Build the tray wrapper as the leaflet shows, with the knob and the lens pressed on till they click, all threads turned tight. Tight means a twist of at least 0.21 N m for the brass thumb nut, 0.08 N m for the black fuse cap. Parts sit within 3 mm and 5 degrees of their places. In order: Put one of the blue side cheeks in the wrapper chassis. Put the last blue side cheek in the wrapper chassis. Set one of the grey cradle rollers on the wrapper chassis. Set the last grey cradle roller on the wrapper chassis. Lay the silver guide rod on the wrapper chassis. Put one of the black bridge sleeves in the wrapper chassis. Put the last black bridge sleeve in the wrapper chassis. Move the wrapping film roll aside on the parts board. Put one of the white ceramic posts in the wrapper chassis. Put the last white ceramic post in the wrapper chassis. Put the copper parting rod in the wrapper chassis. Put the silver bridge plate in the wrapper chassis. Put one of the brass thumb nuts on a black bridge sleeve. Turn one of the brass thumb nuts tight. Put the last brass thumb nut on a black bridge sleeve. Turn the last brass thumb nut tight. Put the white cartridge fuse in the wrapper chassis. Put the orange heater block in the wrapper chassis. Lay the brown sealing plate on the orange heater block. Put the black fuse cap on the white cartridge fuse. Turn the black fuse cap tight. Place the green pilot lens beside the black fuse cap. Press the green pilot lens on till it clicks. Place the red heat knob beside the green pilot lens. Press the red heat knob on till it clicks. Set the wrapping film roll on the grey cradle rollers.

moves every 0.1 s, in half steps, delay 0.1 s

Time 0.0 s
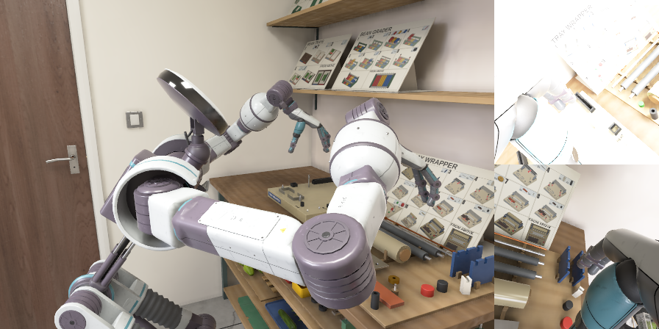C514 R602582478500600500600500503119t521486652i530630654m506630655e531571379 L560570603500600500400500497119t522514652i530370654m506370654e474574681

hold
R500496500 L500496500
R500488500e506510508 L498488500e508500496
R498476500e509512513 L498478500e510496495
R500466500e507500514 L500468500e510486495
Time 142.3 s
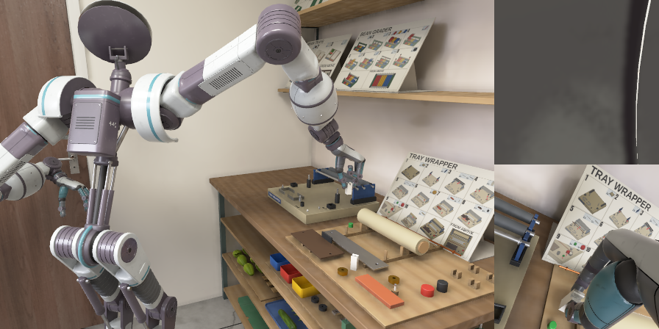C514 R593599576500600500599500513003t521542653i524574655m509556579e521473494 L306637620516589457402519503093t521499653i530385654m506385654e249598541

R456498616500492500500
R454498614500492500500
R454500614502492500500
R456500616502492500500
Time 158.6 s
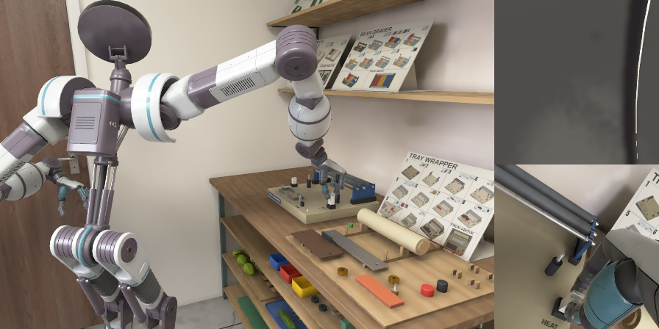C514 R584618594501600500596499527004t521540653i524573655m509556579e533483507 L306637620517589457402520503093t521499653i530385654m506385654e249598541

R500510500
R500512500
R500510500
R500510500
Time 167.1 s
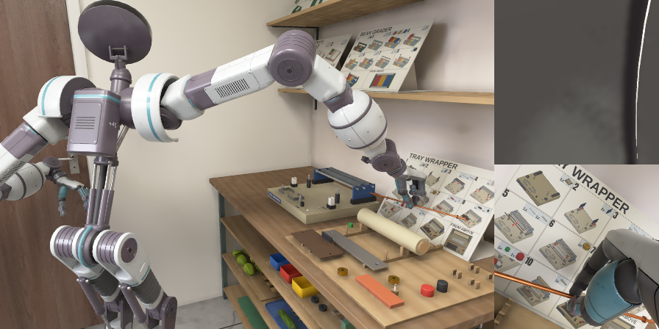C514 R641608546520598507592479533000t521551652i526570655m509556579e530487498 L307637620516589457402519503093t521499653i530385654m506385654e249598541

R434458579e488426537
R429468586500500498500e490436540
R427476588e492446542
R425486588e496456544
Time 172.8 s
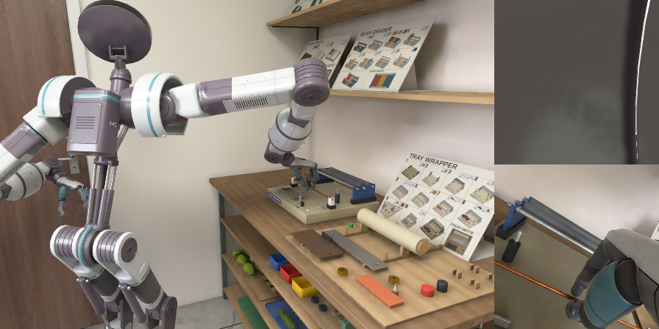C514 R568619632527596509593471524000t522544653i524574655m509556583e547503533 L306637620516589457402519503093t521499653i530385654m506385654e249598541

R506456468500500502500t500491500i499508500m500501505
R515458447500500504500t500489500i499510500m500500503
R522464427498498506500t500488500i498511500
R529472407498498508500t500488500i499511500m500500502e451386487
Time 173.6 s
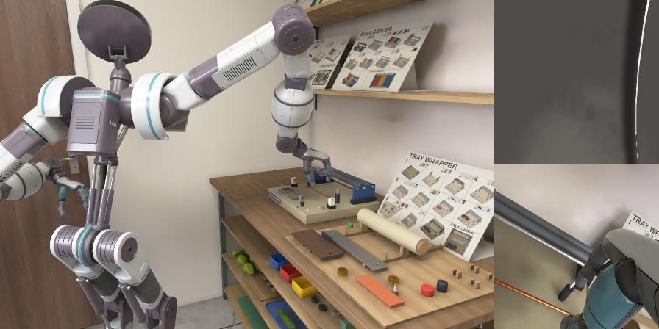C514 R575605603521598507594478527033t521521653i522595655m509555593e532464528 L306637620517589457402520503093t521499653i530385654m506385654e249598541

R524506383497498510500e462466462
R520510385498498508500e468478454
R518510385496498508500
R516516385496498508500
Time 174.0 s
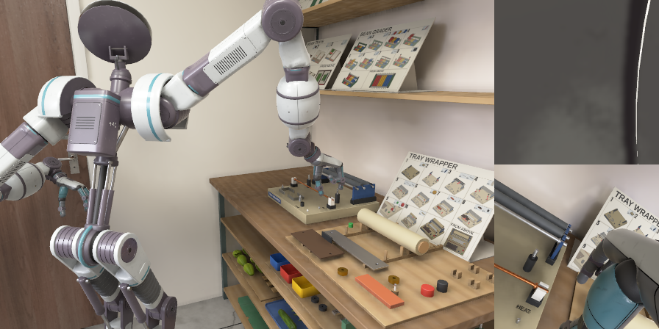C514 R580607578514599506595484529042t521515653i521600655m509555593e524457518 L306637620517589457402520503093t521499653i530385654m506385654e249598541

R514518385496498508500
R512524384496498508500e475512441
R508530386496498508500e477520439
R504536390496498508500e477530435
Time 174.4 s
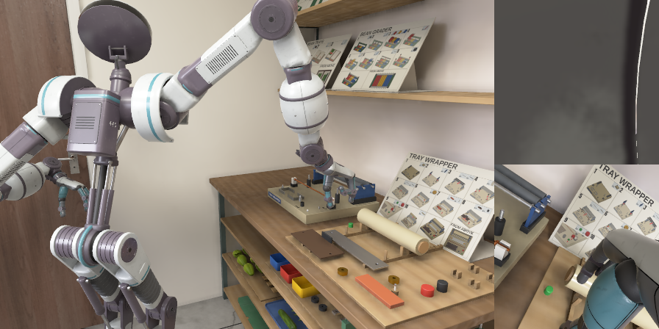C514 R583611552508600503595491531042t521515653i521600655m509555593e518458504 L306637620517589457402520503093t521499653i530385654m506385654e249598541

R504540392496498508500e476536433
R502544398498498508500e479542435
R499544410498498506500e481544439
R498542430496498504500e483542449
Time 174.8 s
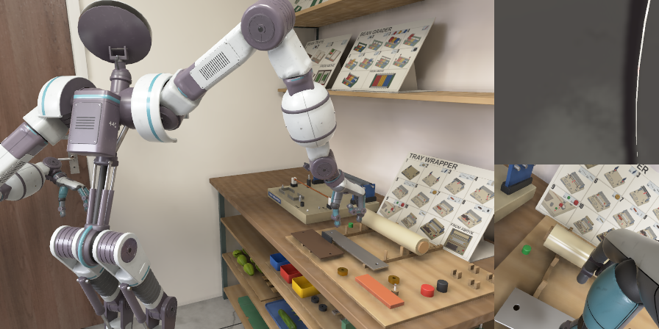C514 R583620529502600502594497533042t521515653i521600655m509555593e513466489 L306637620517589457402520502093t521499653i530385654m506385654e249598541

R497538452e486540459
R499526474498500502500e495528476
R501516490e502514492
R500510498e506506502
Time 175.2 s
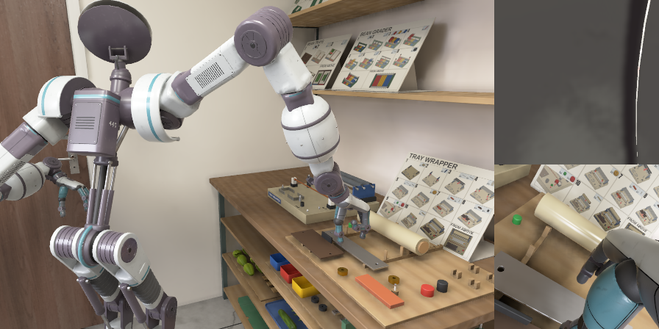C514 R582628518500600500594500534042t521515653i521600655m509555593e509475479 L306637620517589457402520503093t521499653i530385654m506385654e249598541

Re504502504
hold
hold
R502506502
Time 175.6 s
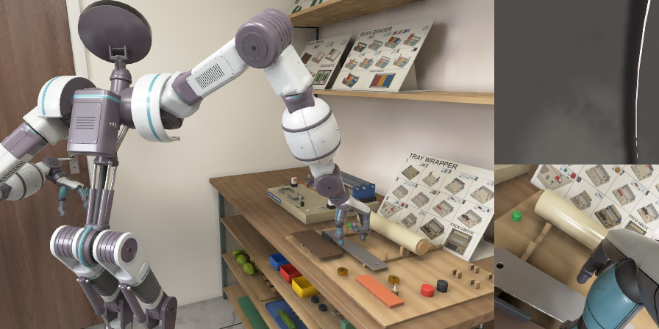C514 R582629517500600500594500534042t521515653i521600655m509555593e510476479 L306637620516589457402519503093t521499653i530385654m506385654e249598541

R506512502
R508522502
R506528502
R502524500
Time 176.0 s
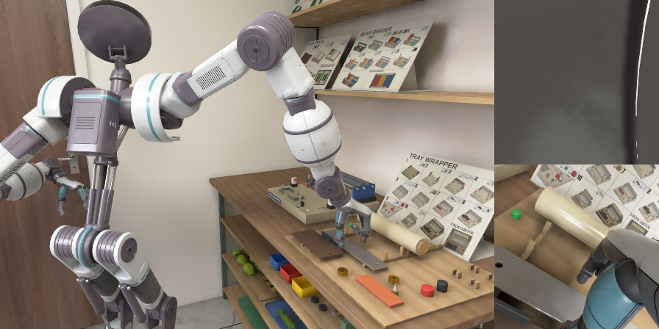C514 R583632518500600500594500534042t521515653i521600655m509555593e512478479 L306637620517589457402520503093t521499653i530385654m506385654e249598541

R500518500
R500512500
R500512500t500504500i500498500
Rt500507500i500495500
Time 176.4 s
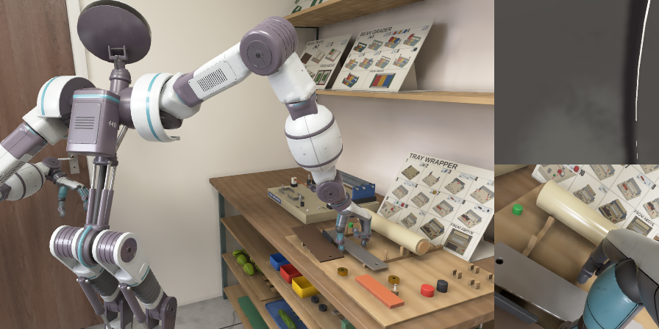C514 R583634518499600499594501534042t521515653i521600655m509555593e513481480 L306637620517589457402520503093t521499653i530385654m506385654e249598541

hold
Rt500506500i500495500
Ri501494500
Ri501494500
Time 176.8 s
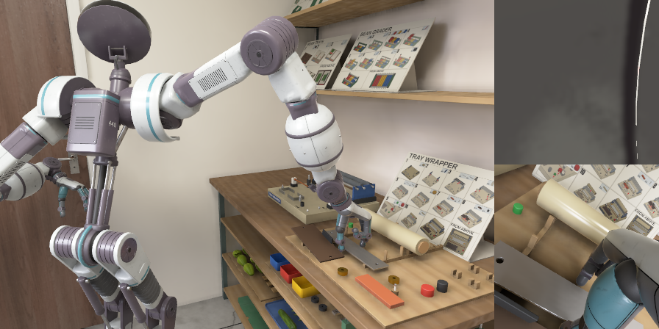C514 R583634518498600499594502534039t521516653i521595655m509555593e514480480 L306637620517589457402520503093t521499653i530385654m506385654e249598541

Rt501505500i501494500
Rt501503500i500497499
Rt501511499i501491498m500500497
Rt501520498i502484496m500499496
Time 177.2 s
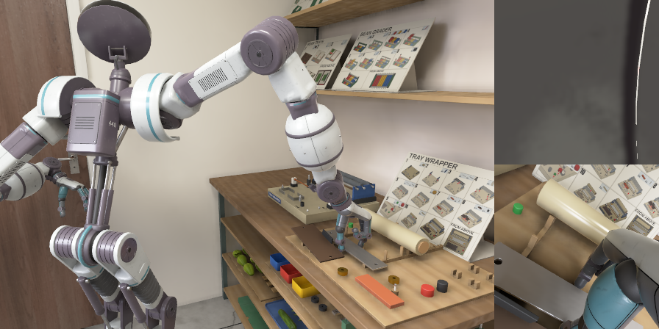C514 R583634518498600499594502534036t521516653i522590655m509555593e514480480 L306637620517589457402520503093t521499653i530385654m506385654e249598541

Rt502526496i503479495
Rm500500496
Rm500500496
Rm500500496
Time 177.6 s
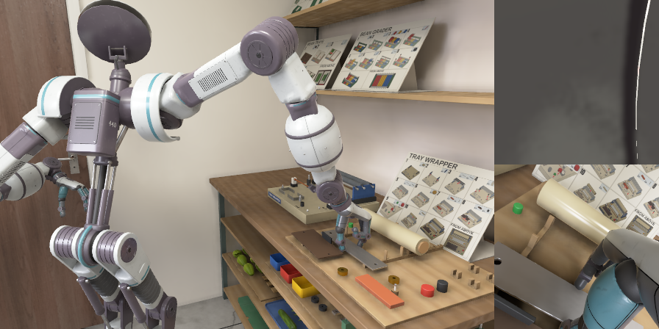C514 R583634518499600499594501534032t521518653i522587654m509554589e513481480 L306637620517589457402520503093t521499653i530385654m506385654e249598541

Rm500500496
Rm500500496
R502504502
R502494502m500500496
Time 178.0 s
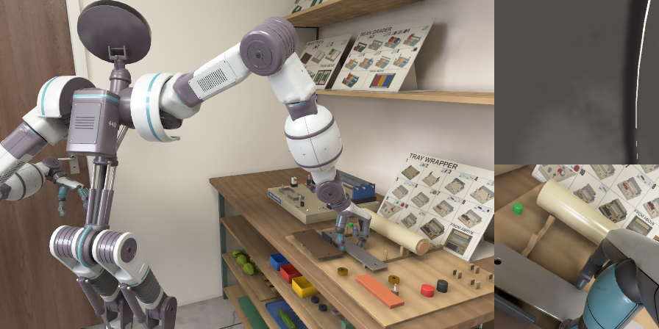C514 R583634518499600499594501534032t521518653i522587654m509554583e513481480 L306637620517589457402520503093t521499653i530385654m506385654e249598541

R502482500t502521497i502483496m500501497
R502472500t501515498i501489498
R502454500t501516498i502487497m500501500
R498442500
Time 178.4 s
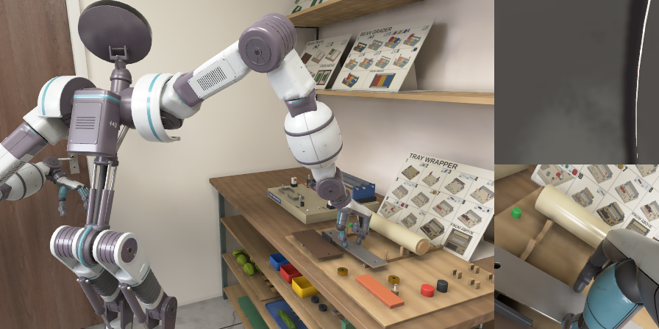C514 R584631518500600500594500534020t522527652i523581653m509555580e511478480 L307637620516589457402519503093t521499653i530385654m506385654e249598541

R496442500t501516497i502485496
R500442502t501517496i502484495
R499448512502500498500t502518496i503483495m500500499e481458511
R499452524502500494500
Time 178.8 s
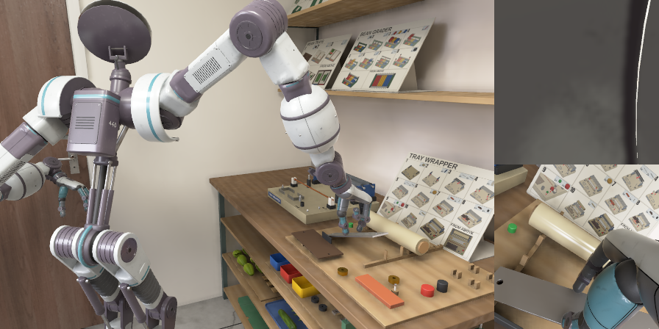C514 R583619518500600500594500534020t522528653i523581654m509555580e506468481 L306637620516589457402519503093t521499653i530385654m506385654e249598541

R498456546505500488500
R496464570507500484500t500512497i501490498
R493474590507500478500t498489504i497515506m499499514
R495488564507500484500t498491504i497513506
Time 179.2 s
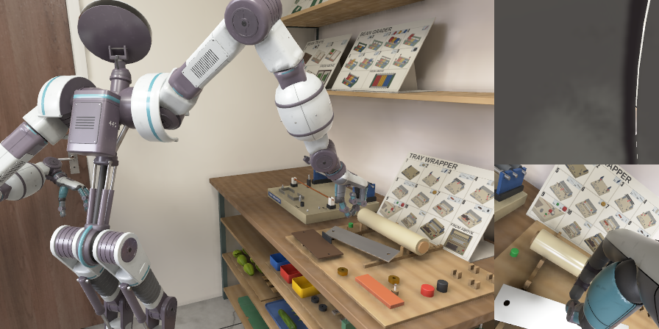C514 R583609528508600503594491534000t523546649i526564649m509555579e504461483 L306637620516589457402519503093t521499653i530385654m506385654e249598541

R499498524t499495503i499508504
Rt499503501i500498501
Rt500506500i501495500
Rt500505500i501495500
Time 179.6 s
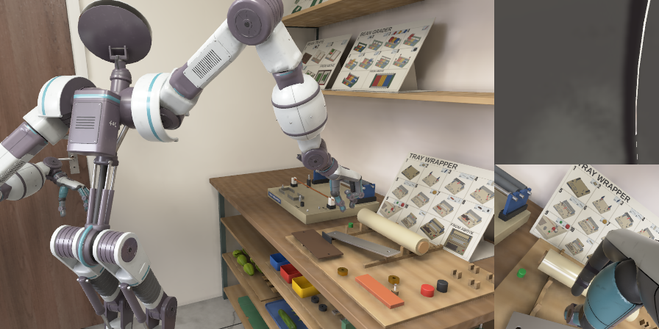C514 R583607536515599505593484533004t522539653i524574655m508554593e505462484 L307637620516589457402519503093t521499653i530385654m506385654e249598541

Rt500505500i500494500
Ri500495500
Rt500504500i501495500
R500500498t500504500i501497500
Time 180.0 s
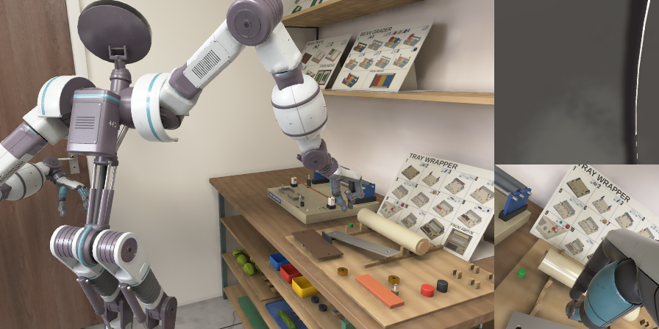C514 R583607536515599506593484533000t521545653i524568655m508554593e505462484 L306637620517589457402520503093t521499653i530385654m506385654e249598541

R502502494498498502500t500504500
R505508484494496502500t500498500i499506500
R509520472490494503500t500494500i498509500
R514534461486492507500t500490500i498511499
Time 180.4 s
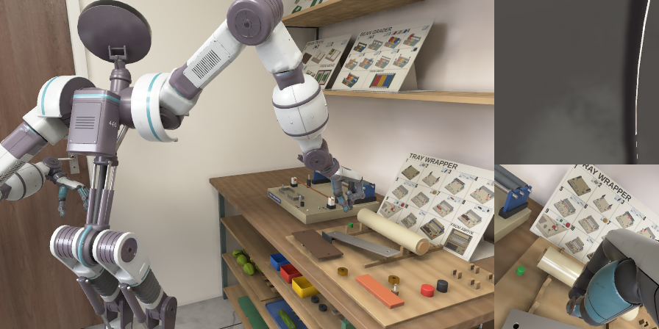C514 R584608534514599504593485535000t522548653i525567656m508554593e505462484 L306637620517589457402520503093t521499653i530385654m506385654e249598541

R517550451481490509500t500489500i498515500
R517556447482490507500t500488500i499512499
R514552455484490507500t500488500i499511500
R512542467488492505500t500488500i499510499
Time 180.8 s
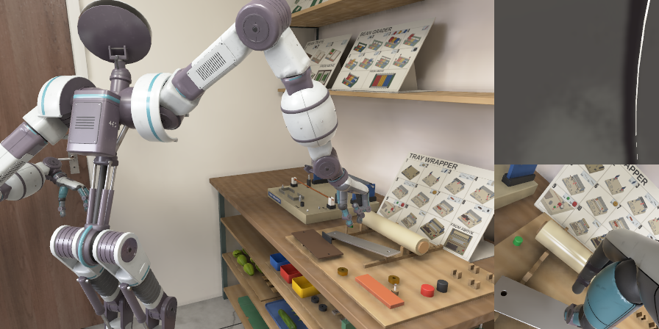C514 R586616525509599494591494542009t521538653i523580656m508554593e511466487 L306637620517589457402520503093t521499653i530385654m506385654e249598541

R505530480492496502500t500489500i498511500
R500516492t500489500i499511500
R500506496498500500500t500490500i499510500
hold
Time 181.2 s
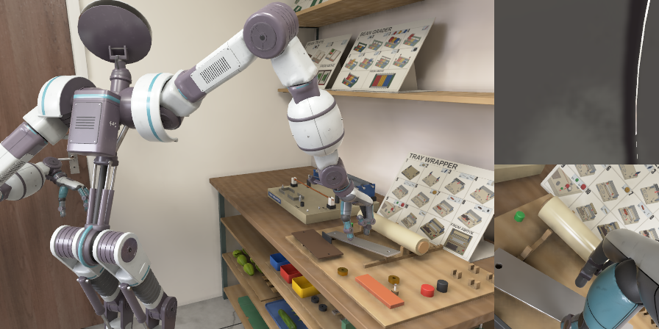C514 R588625519507599487589500546032t521522653i522594655m508554593e515470488 L306637620517589457402520503093t521499653i530385654m506385654e249598541

R500500500
hold
R500502500t500499500
R502506500t500498500i500502500
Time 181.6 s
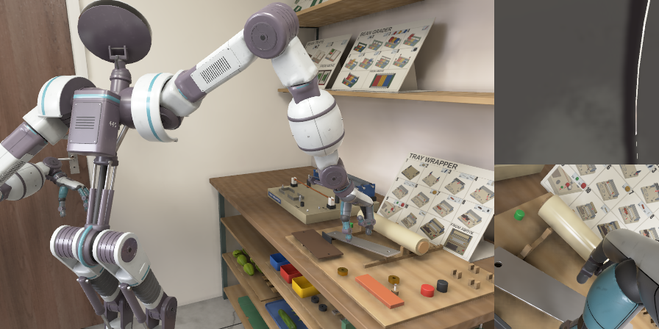C514 R588625518507599487589500546041t521516653i521600655m508554593e515470488 L306637620516589457402519503093t521499653i530385654m506385654e249598541

R502514500e510510507
R500524500
R500528500
R502522500
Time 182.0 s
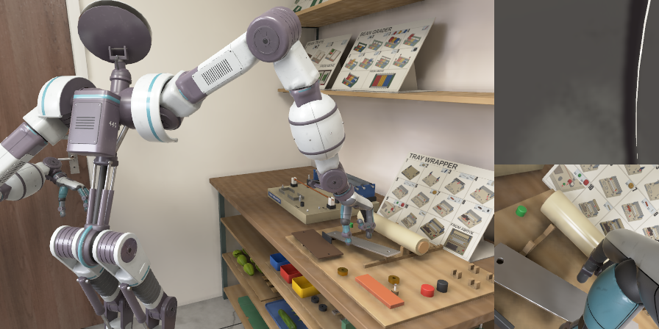C514 R588629519507599487589500546044t521514653i521602655m508554593e517473489 L306637620517589457402520503093t521499653i530385654m506385654e249598541

R500514500
hold
R500502500
Rt500501500
Rt500505500i500496500
